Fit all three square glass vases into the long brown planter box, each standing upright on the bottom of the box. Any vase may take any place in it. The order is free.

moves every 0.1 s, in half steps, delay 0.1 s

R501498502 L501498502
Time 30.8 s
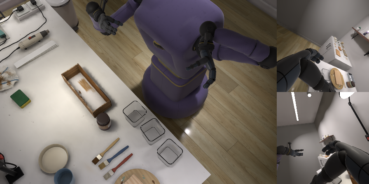C561 R473733474589525462475457413083t517489604i526592607m507592607e447802539 L559717390432532434427460556083t517511604i526408607m507408607e638717415

Lt500502499i500498499m500498499
Lt500508497i500492496m500492496
Lt499514492i500485491m500485491
Lt498516489i500484489m500484489
L502496504t499513490i500486490m500490492
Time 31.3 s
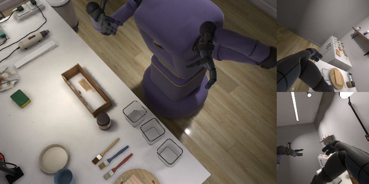C561 R473733474589525462475457413083t517489604i526592607m507592607e447802539 L559717390432532434427460556083t516523598i526395599m507395599e638717415

Lt499508493i500492493m500492493
Lt500504496
hold
Lt501500499i500501501m500501501
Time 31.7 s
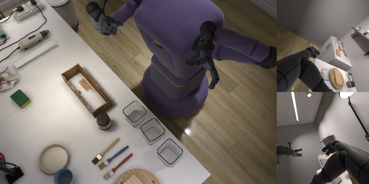C561 R473733474589525462475457413083t517489604i526592607m507592607e447802539 L559717390432532434427460556083t515531591i526388593m507388593e638717415

L496504497497508499500t502498501i500501501m500501501
L491514491494518494500t501494504i500506503m500503502e510526490
L487524484493528490500t501498502i500503502m500503502e512542484
L483526484493532490500t500496503i500505502e509562466
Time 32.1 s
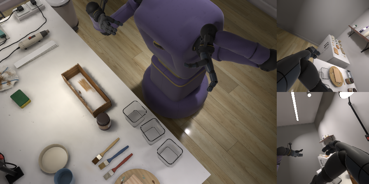C561 R473733474589525462475457413083t517489604i526592607m507592607e447802539 L557720388426533442433465566083t517527593i526391594m507391594e640722413

L480528484492534489500t500489507i500511505m500505503
L479528482492534489500t500499500i500502501m500500501
L480528484490534490500t500495503i500506503m500502501
L479528486490534490500t500506496i500496498m500496498
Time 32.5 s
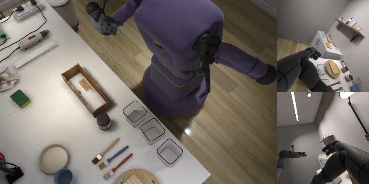C561 R473733474589525462475457413083t517489604i526592607m507592607e447802539 L552727385416536460450474583083t517523596i526395597m507395597e639741403

L477528487492534489500
L476526488492534489500
L476526488492534489500
L476528488492536489500i500499500m500499500e475580486
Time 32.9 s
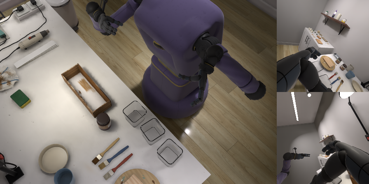C561 R473733474589525462475457413083t517489604i526592607m507592607e447802539 L546734382411542481471483594083t517527594i526392595m507392595e633760397

L476528488490534490500
L475526491490534490500
L471526493492534489500
L471526493492534489500
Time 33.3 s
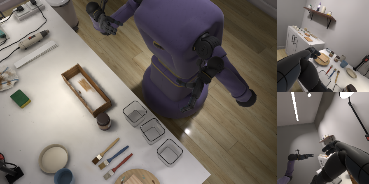C561 R473733473589525462475457413083t517489604i526592607m507592607e447802539 L540740380412548501496491600083t517527593i526391595m507391595e629773396

L471526493492534489500
L472526494490534490500
L470526495490536490500
L470526495492536489500
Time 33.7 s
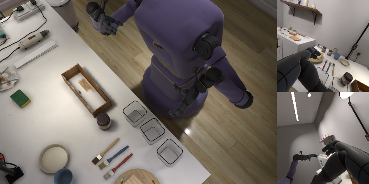C561 R473733474589525462475457413083t517489604i526592607m507592607e447802539 L534747379420556520522497598083t517527593i526391595m507391595e628777396

L470524495492534489500
L470524498490534490500
L468524499490534490500e490480490
L470524498492534489500e481486485
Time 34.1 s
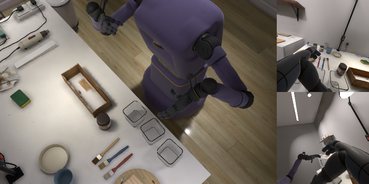C561 R474733474589525462475457413083t517489604i526592607m507592607e447802539 L527753378432564535546500589083t517527593i526391595m507391595e627773395

L470524500492534489500
L469526501492534489500
L464528501491532491500
L459532504491530491500
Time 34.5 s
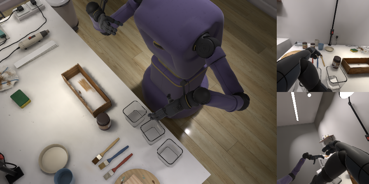C561 R473733473589525462475457413083t517489604i526592607m507592607e447802539 L520760378448571547567501574083t517527593i526391595m507391595e618774391

L447542508494522494500
L435552510
L429558511
L431556512
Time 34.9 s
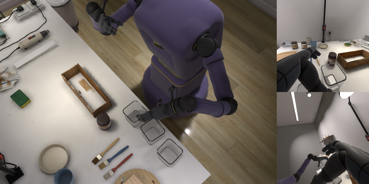C561 R473733473589525462475457413083t517489604i526592607m507592607e447802539 L507771379455574550574500567083t517527593i526391595m507391595e605781389

L443544512
L460528510
L479514507
hold
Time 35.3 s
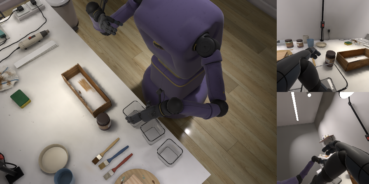C561 R473733474589525462475457413083t517489604i526592607m507592607e447802539 L498779381455574550574500567083t517527593i526391595m507391595e599785389

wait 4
L502496504
L502494504
hold
hold
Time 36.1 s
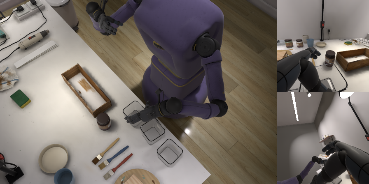C561 R473733474589525462475457413083t517489604i526592607m507592607e447802539 L497779381454574550574500567083t517527593i526391595m507391595e599786389

hold
L499510507
L495524512
L488538516
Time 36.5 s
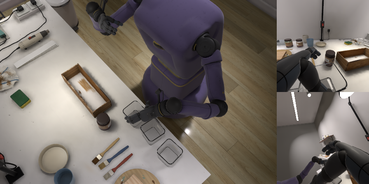C561 R473733474589525462475457413083t517489604i526592607m507592607e447802539 L497781382454574550574500567083t517527593i526391595m507391595e599787390

L485544519499500498500
L487538518
L492526515
L496512509
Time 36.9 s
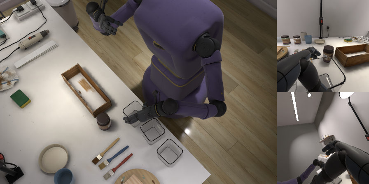C561 R473733474589525462475457413083t517489604i526592607m507592607e447802539 L494790386455574549574500567083t517527593i526391595m507391595e599790391

L500502504
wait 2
Lt500501500i500505504m500505504
hold
Li500505504m500505504
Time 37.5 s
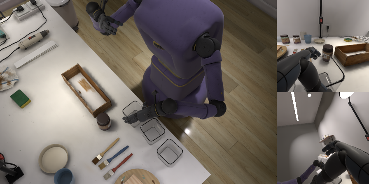C561 R473733474589525462475457413083t517489604i526592607m507592607e447802539 L494790386455574549574500567083t517528593i526393597m507393597e599791392

Li500506503m500503502
Li500506503m500500499
Li500506504
hold
Li500504503
Li500505503m500497498
hold
Lt500499500i500501500m500500501
Lt500495503i500505502m500502501
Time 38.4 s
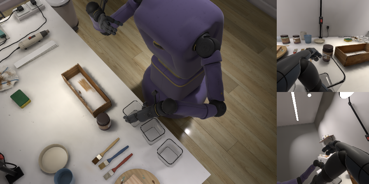C561 R473733474589525462475457413083t517489604i526592607m507592607e447802539 L494790386455574549574500567083t518528593i526398601m507398601e599791392

Lt500490506i500509503m500505502
Lt499487507i500512503m500506502
hold
Lt498489505i500512503m500506502
Lt497491504i500512503m500506502
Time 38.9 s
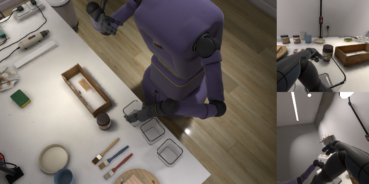C561 R473733474589525462475457413083t517489604i526592607m507592607e447802539 L494790386455575549574500567083t519519599i526404603m507404602e599791391

Lt497492504i500512504m500505503
Lt497491504i500511503m500505502
Lt497491503i500511503m500505502
Lt496491503i500512503m500506502
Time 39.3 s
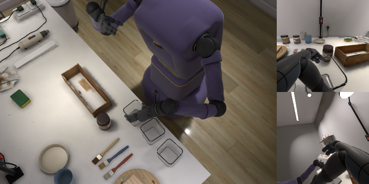C561 R473733474589525462475457413083t517489604i526592607m507592607e447802539 L494790386455574549574500567083t519515601i526407604m507407604e599790391

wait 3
Lt495494502i500514503m501507502
hold
L499494503
L497478506t494494501
L493452508
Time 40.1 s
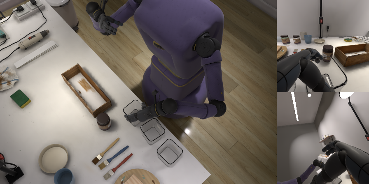C561 R473734474589525462475457413083t517489604i526592607m507592607e447803539 L494789386456575550574499567083t518516602i526408605m507408605e598790391

R502496504 L490422510499500503500
L482406517t502487504i500515502m500509502
L468410526t503484504i500512500m500505500e428472488
L454424533500502500500m500503500
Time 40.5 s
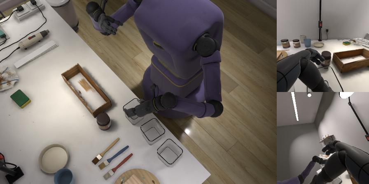C561 R474733474589525462475457413083t517489604i526592607m507592607e447802539 L490773388455574550574500567073t515507604i526419608m507419608e587784388

L466458525t501506500i500502499m500502499
Lt500505499i500503499m500503499
L501496502t500500499i500504499m500504499
Lt500497500i500505500m500505500
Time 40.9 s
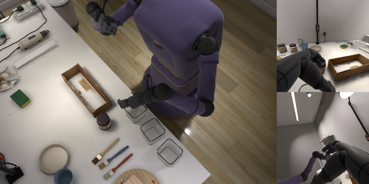C561 R473733474589525462475457413083t517489604i526592607m507592607e447802539 L485766392456574550575499567065t516504606i526423607m507423607e581781388

Lt500496500i500505500m500505500
Lt500496500i500505500m500505500
Li500505500m500505500
Lt500497500i500505500m500505500
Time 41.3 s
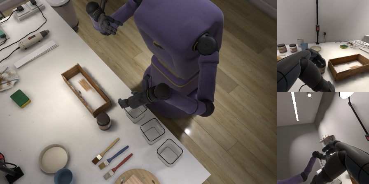C561 R473733474589525462475457413083t517489604i526592607m507592607e447802539 L484766392456574550575500567054t516499606i526429607m507429607e581781388

Lt500497500i500505500m500505500
Lt500497500i500505500m500505500
Lt500497500i500505500m500505500
Lt500496500i500505500m500505500
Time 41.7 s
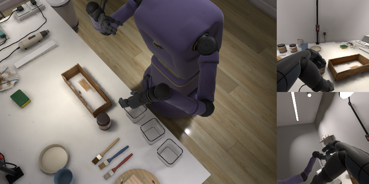C561 R473733474589525462475457413083t517489604i526592607m507592607e447802539 L484766392456574550575500567044t517495606i526435607m507435607e581781388

Lt500496500i500505500m500505500
Lt500496500i500505500m500505500
Lt500495500i500505500m500505500
Lt500495500i500505500m500505500
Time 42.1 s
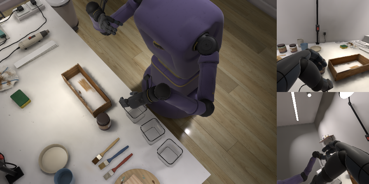C561 R473733474589525462475457413083t517489604i526592607m507592607e447802539 L484766392456574550575500567034t517491606i526441607m507441607e581781388

Lt500494500i500505500m500505500
Lt500494500i500505500m500505500
Lt500494500i500505500m500505500
Lt500493500i500505500m500505500
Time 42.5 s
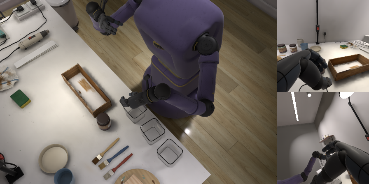C561 R473733474589525462475457413083t517489604i526592607m507592607e447802539 L484766392456574550575500567022t517485606i526447607m507447607e581781388

Lt500493500i500505500m500505500
Lt500493500i500505500m500505500
Lt500493500i500505500m500505500
Lt500493500
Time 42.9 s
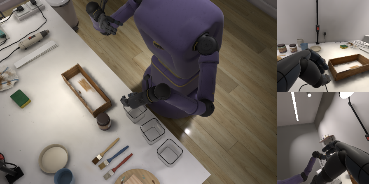C561 R473733474589525462475457413083t517489604i526592607m507592607e447802539 L484766392456574550575500567008t517477606i526453607m507453607e581781388

Lt500493500
L508500498t500507500i500483500m500486500
L521502493t500521500i500471500m500474500
L534510487t500533499i500464500m500467500
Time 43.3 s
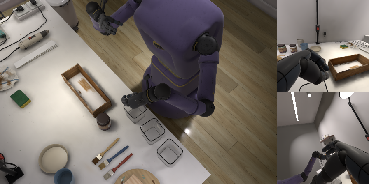C561 R473733474589525462475457413083t517489604i526592607m507592607e447802539 L485766392456574550575500567010t517475606i526449607m507449607e583782388

L541524483500502500500t500535496i500459496m500461497
L542538482t500533492i500463491m500460489
L539544484500502500500t498526489
L532542488t498517490i500484491
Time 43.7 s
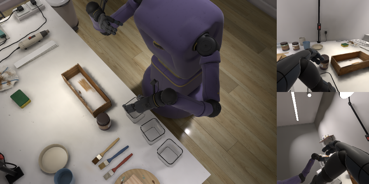C561 R473733474589525462475457413083t517489604i526592607m507592607e447802539 L494773388456574551575500566083t517514602i526402602m507402602e594785388

L523532492498502501500t498509494m500493495
L514520497t501504496
Lt502502498
hold
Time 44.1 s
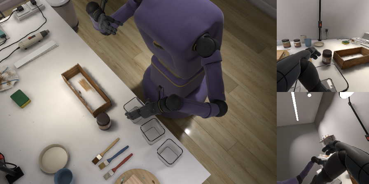C561 R473733474589525462475457413083t517489604i526592607m507592607e447802539 L498779386456574550576501565083t516527594i526392596m507392596e599787390

hold
hold
L498508508
L492522515
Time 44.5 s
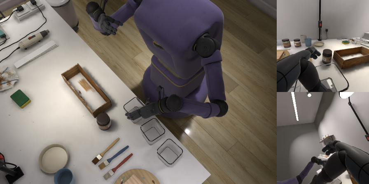C561 R473733474589525462475457413083t517489604i526592607m507592607e447802539 L498780386456574550576500565083t517528593i526391596m507391596e599787390

L488534520501502497500
L487538523
L488534520
L492524515
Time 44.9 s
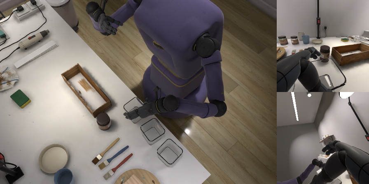C561 R473733474589525462475457413083t517489604i526592607m507592607e447802539 L495788390458575551576499564083t517528593i526391596m507391596e599790391

L496512509
L500502504
hold
hold
Lt500497503i500505504m500505504
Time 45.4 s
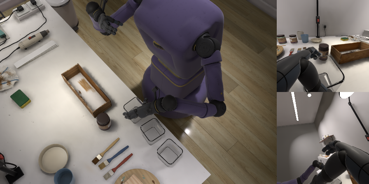C561 R473733474589525462475457413083t517489604i526592607m507592607e447802539 L495790391458575551576499564083t517528593i526391596m507391596e599791392

Lt500495504
Li500505504m500505504
Lt500502499i500506504m500506504
Li500506503m500501500
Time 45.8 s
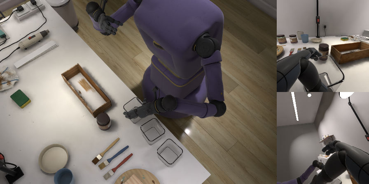C561 R473733474589525462475457413083t517489604i526592607m507592607e447802539 L495790391458575551576499564083t517525596i526397600m507397600e599791392

Li500506503
Li500505503
Lm500497498
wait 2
Li500505503
hold
Lt500497501i500503501m500501500
Lt500492504i500507502m500504501
Lt500487507i500512503m500506502
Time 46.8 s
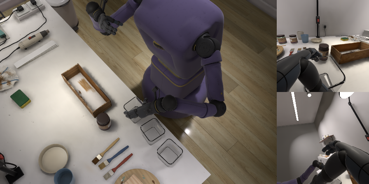C561 R473733474589525462475457413083t517489604i526592607m507592607e447802539 L495790391458575551576499564083t518526595i526401602m507401602e599791392

Lt499488507i500512503m500506502
Lt498489505i500511503m500505502
Lt497490504i500511503m500505502
Lt497490504i500512503m500505502
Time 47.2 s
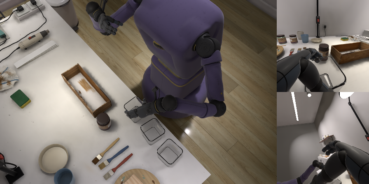C561 R473733474589525462475457413083t517489604i526592607m507592607e447802539 L495790391458575551576499565083t518518600i526407604m507407604e599791392

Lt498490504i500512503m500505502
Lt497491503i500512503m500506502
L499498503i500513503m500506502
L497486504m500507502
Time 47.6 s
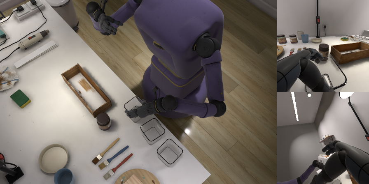C561 R473733474589525462475457413083t517489604i526592607m507592607e447802539 L495790391458575551576499564083t519514602i526407605m507407605e599791392

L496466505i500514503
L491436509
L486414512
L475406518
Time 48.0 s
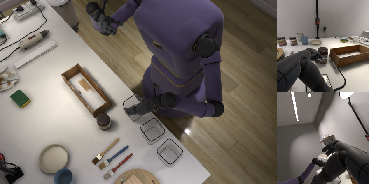C561 R474733474589525462475457413083t517489604i526592607m507592607e447802539 L492778393457575551576499564082t516511603i526413607m507413607e593787389

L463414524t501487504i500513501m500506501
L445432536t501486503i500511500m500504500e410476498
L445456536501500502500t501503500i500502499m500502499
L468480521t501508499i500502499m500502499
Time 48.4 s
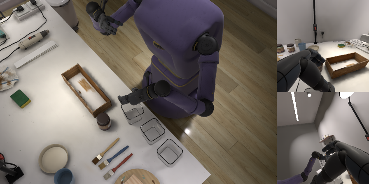C561 R473733474589525462475457413083t517489604i526592607m507592607e447802539 L482764399458575551577499564061t516499606i526422607m507422607e577781388

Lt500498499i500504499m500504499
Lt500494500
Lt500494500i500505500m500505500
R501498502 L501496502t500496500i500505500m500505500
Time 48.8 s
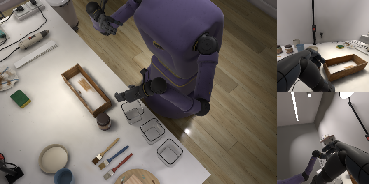C561 R473733474589525462475457413083t517489604i526592607m507592607e447802539 L481764399457574552576499564058t517500606i526426606m507426606e575781388

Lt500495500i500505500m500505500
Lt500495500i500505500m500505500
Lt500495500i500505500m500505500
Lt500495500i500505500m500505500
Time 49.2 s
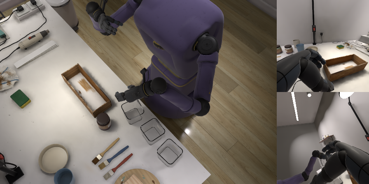C561 R473733474589525462475457413083t517489604i526592607m507592607e447802539 L481763399457574552576499564047t517495606i526432607m507432607e575781388

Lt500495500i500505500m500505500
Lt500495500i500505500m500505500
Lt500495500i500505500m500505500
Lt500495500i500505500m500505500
